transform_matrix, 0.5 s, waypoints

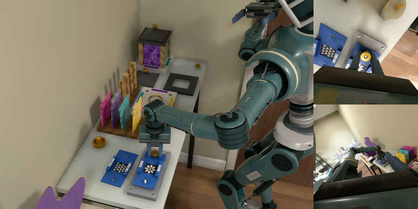R 220 78 441, 0 100 -7, 97 -1 -25, 110. L 296 524 48, 0 0 -100, -79 -62 0, 29. Base. Camera -253 1165 974, 50 -59 -63, -76 -65 0
right matrix: 0.248 0.969 -0.003 0.220 0.068 -0.015 0.998 0.078 0.966 -0.247 -0.070 0.441; gripper: 0.110
left matrix: 0.619 -0.786 0.000 0.296 -0.786 -0.619 0.002 0.524 -0.002 -0.002 -1.000 0.048; gripper: 0.029
base: 0.000 0.000 0.000

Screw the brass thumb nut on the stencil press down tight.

right matrix: 0.247 0.969 -0.003 0.220 0.068 -0.014 0.998 0.078 0.967 -0.247 -0.069 0.441
left matrix: -0.497 -0.868 -0.007 0.296 -0.868 0.497 -0.003 0.523 0.006 0.004 -1.000 0.048; gripper: 0.018
